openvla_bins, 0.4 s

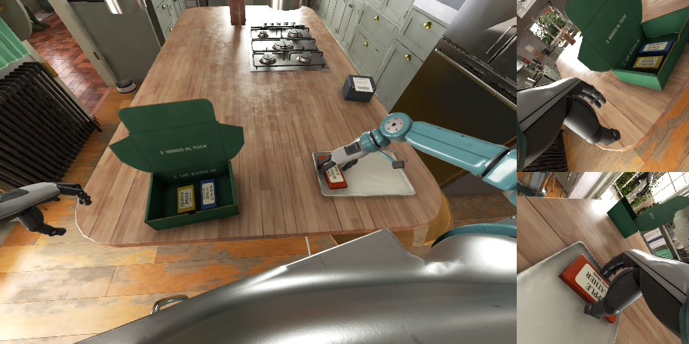R 263 -10 655, -2 43 90, -99 10 -7, 67, tips 15 6 124, 21 88 126, 4 89 125. L -439 102 439, 0 57 82, -20 80 -56, 60, tips 15 -9 124, 21 -84 125, 4 -84 126. Base. Head -18 55. Camera 1475, 0 -57 -82

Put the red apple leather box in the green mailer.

128 130 130 128 128 128 161 128 132 128 128 126 128 128 124 128 128 128 128 128 128 128 160 128 128 128 128 128 128 128 128 128 128 128 128 128 128
